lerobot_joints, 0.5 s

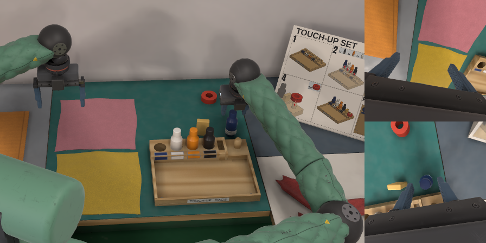R joints 55 63 -43 94 -113 87 -157, 848 -561 922, 34 -1 -94, -1 -100 0, 54. L joints 87 22 -75 92 -93 103 -110, 800 -39 1017, 0 0 -100, 0 -100 0, 110. Torso joints 582. Base. Camera -585 -182 2127, 75 -11 -65, -11 -99 5
{"right_j1.pos": 55.5, "right_j2.pos": 63.0, "right_j3.pos": -43.5, "right_j4.pos": 94.4, "right_j5.pos": -112.8, "right_j6.pos": 86.6, "right_j7.pos": -157.2, "right_grip.pos": 49, "left_j1.pos": 87.3, "left_j2.pos": 21.6, "left_j3.pos": -75.4, "left_j4.pos": 92.1, "left_j5.pos": -92.5, "left_j6.pos": 103.5, "left_j7.pos": -110.2, "left_grip.pos": 100, "t1.pos": 582.2, "forward.pos": 0.0, "left.pos": 0.0, "turn_left.pos": 0.0}

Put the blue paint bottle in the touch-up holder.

{"right_j1.pos": 54.3, "right_j2.pos": 63.0, "right_j3.pos": -43.9, "right_j4.pos": 94.1, "right_j5.pos": -113.2, "right_j6.pos": 85.1, "right_j7.pos": -157.2, "right_grip.pos": 49, "left_j1.pos": 87.3, "left_j2.pos": 21.6, "left_j3.pos": -75.4, "left_j4.pos": 92.1, "left_j5.pos": -92.5, "left_j6.pos": 103.5, "left_j7.pos": -110.2, "left_grip.pos": 100, "t1.pos": 582.2, "forward.pos": 0.1, "left.pos": 0.0, "turn_left.pos": 0.0}
